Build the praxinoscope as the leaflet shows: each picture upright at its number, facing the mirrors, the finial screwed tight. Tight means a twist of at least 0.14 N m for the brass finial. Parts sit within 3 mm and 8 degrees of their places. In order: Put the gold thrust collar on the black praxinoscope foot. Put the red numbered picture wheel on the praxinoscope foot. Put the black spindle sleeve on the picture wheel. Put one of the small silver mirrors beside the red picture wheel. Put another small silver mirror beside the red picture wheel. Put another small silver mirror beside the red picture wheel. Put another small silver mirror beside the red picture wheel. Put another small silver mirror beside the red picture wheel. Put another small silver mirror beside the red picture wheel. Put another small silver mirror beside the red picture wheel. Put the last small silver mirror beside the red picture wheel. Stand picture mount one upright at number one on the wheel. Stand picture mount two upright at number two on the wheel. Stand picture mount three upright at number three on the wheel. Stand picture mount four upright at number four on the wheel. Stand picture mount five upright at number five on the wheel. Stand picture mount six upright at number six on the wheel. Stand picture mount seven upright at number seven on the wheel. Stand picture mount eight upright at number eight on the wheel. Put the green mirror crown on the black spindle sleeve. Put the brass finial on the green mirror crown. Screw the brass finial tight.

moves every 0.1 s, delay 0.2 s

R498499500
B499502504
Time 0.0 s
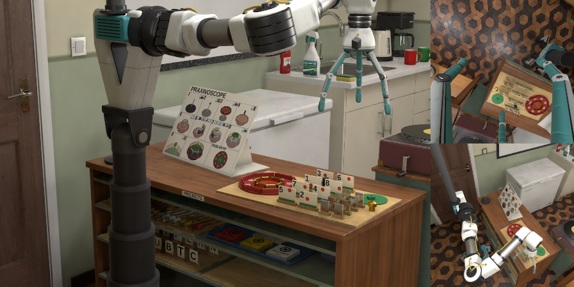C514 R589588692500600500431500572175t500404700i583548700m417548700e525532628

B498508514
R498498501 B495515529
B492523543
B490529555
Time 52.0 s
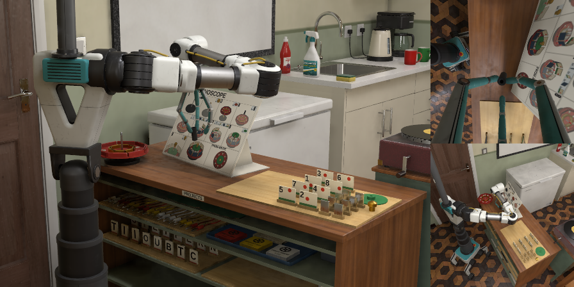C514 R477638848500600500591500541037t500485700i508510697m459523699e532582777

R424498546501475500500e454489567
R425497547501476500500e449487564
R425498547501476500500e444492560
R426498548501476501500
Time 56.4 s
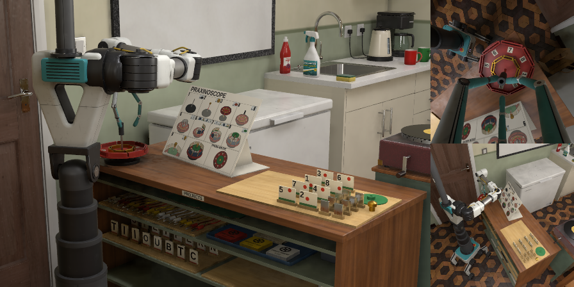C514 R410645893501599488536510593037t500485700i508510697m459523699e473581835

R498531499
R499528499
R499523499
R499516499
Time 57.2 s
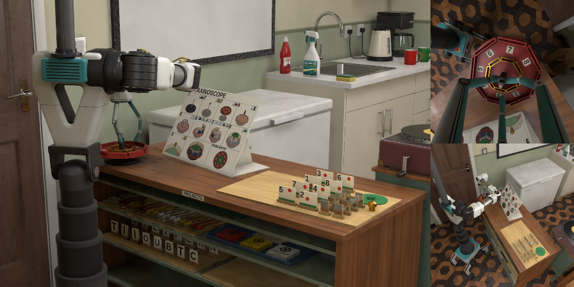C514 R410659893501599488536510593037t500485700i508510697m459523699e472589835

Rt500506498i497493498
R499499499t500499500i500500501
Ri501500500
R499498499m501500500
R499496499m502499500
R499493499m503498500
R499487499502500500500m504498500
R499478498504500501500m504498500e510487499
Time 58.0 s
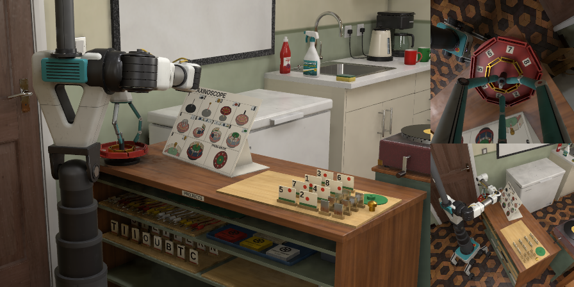C514 R410660893501599488536510593039t500484700i509511697m460523699e472589834

R502465496506500501500m504498500e517481497
R508456492507500501500t500501500i499498500m504498500e524479494
R526462481507501500500m504498500e542486484
R546474470507502500500i498497499m504497500e560493472
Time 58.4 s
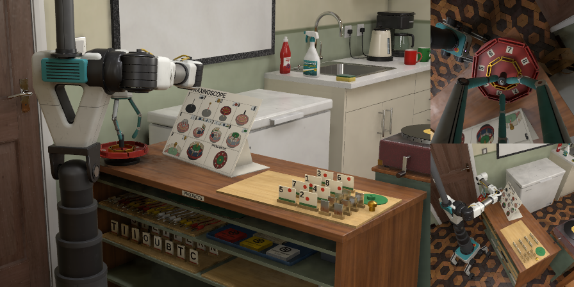C514 R410654893501600492536508593035t500484700i509511697m465521700e475586834

R562487461505503500500m504497500
R569495457502504501500t500496500i506501501m504497500
R570499454500504500500t500491499i509503502m504498500
R569501453499504500500t500493499i509503502m504498500
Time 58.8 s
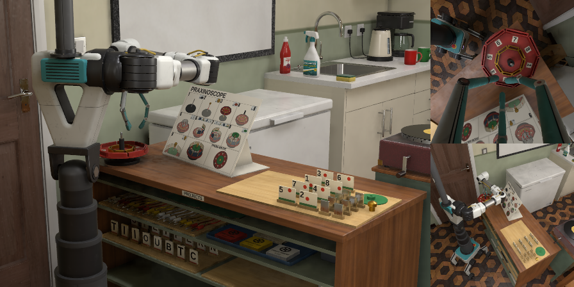C514 R422645886500600500537500593029t500485700i508509697m470517700e491582827

R568501453i506501501m504498500
R568501452499503499500m504498500e555497439
R568501451499504499500m504498500
R567501450499504500500m503498500
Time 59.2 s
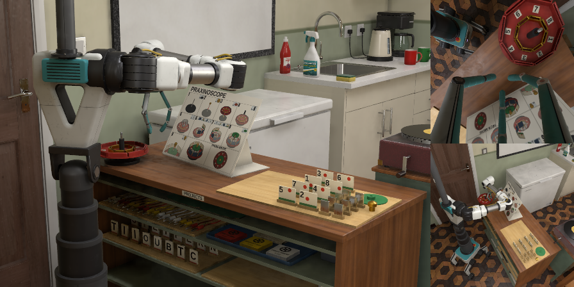C514 R444645872500600501541499591037t500477699i518512699m475515700e511584810

R566501449499504500500m503498500
R566502448499504500500
R565502447
R565502447499504499500
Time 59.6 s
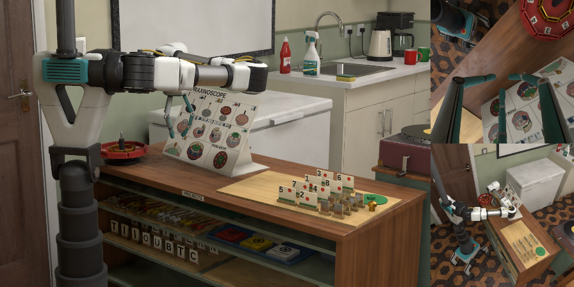C514 R465645856499600501544500590034t500477699i519512699m479512700e527583788

R564501446
R563502445499504499500
R562502444500504500500
R561502444500504500500
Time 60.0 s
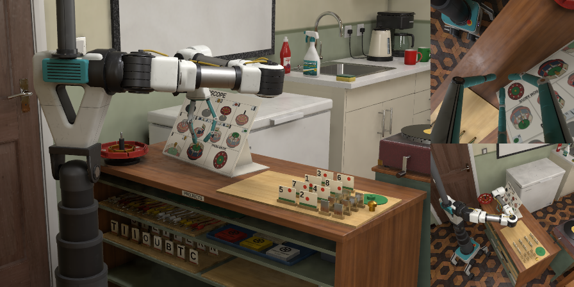C514 R486647839500600500548500588033t500477699i519512699m480512700e536580762

R561502442500504500500
R560502442499503499500
R559502441499503499500
R559502440499503499500e481480426
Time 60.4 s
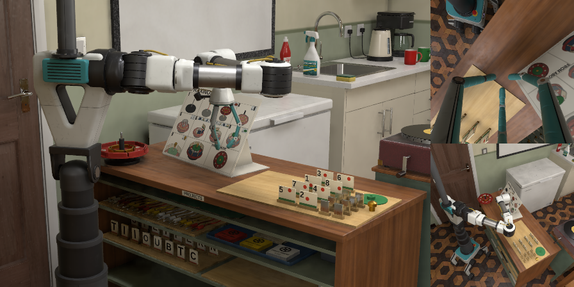C514 R506648821499600501552500586033t500477699i519512699m480512700e537575735

R558503439500504499500e477483431
R557503439500504500500e474483434
R557503438500504500500e472483440
R556504437500504500500e472484449
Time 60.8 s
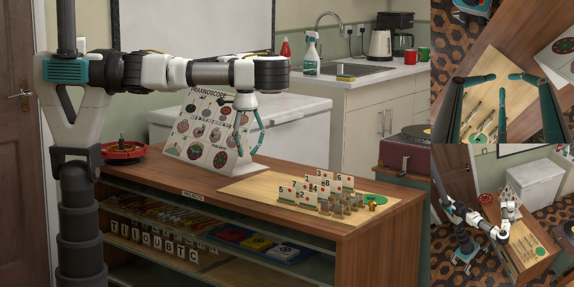C514 R525649802500600500554500584033t500477699i519512699m480512700e532568711

R555503437500504499500e472486454
R554503435500504499500e473487460
R553503434e475490466
R553503434499503499500e477492470
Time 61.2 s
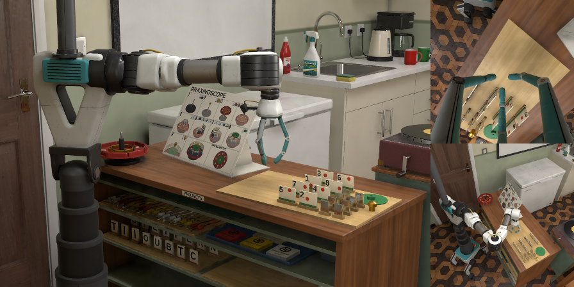C514 R543650783499600500558500581033t500477699i519512699m480512700e523563694

R552504434499503499500e480495475
R551504434500504499500e483497480
R549504433500504500500e485498483
R547505435500504499500e489500488
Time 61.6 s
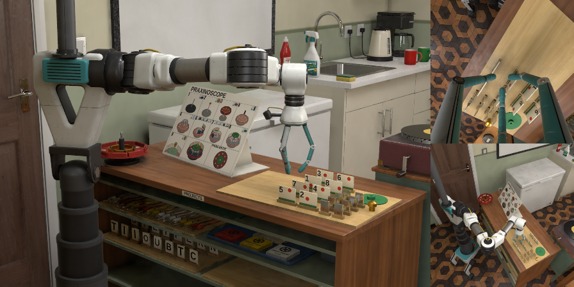C514 R559652762500600500561500579033t500477699i519512699m480512700e514560683

R539510444
R529516458499502499500
R517518474
R509515486
